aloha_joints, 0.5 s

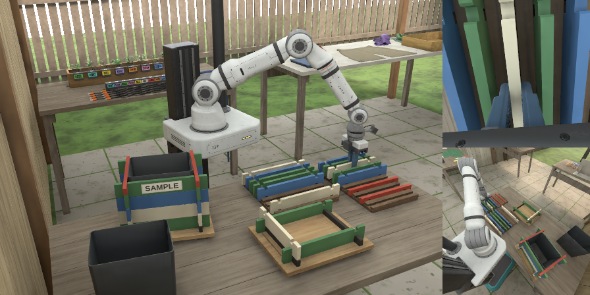R joints -50 58 87 0 35 -29, 449 461 61, 0 0 -100, 98 -19 0, 11. Torso joints 597. Base. Camera 1488 -856 880, -77 49 -41, 55 83 -3
[-0.872, 1.015, 1.517, -0.004, 0.610, -0.508, 0.10, 0.597, 0.000, 0.000, 0.000]

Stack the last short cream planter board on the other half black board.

[-0.845, 0.861, 1.569, -0.004, 0.711, -0.473, 0.00, 0.597, 0.000, 0.000, 0.000]
